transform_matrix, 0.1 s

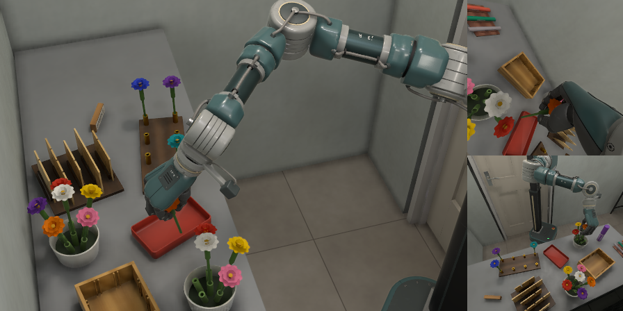R 512 -574 243, -30 -15 -94, 83 -52 -18, 8, tips 14 34 124, 21 57 126, 4 57 125, -13 52 122, -27 54 109. Base. Camera 1273 -32 1318, -63 -33 -71, -46 89 0
matrix: 0.465 0.834 -0.297 0.512 0.839 -0.522 -0.151 -0.574 -0.281 -0.179 -0.943 0.243; gripper: 0.008; thumb: 0.014 0.034 0.124; index: 0.021 0.057 0.126; middle: 0.004 0.057 0.125; ring: -0.013 0.052 0.122; little: -0.027 0.054 0.109
base: 0.000 0.000 0.000

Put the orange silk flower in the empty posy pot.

matrix: 0.465 0.824 -0.324 0.556 0.835 -0.530 -0.147 -0.547 -0.293 -0.203 -0.935 0.224; gripper: 0.005; thumb: 0.015 0.036 0.124; index: 0.021 0.055 0.125; middle: 0.004 0.056 0.124; ring: -0.013 0.053 0.122
base: 0.000 0.000 0.001
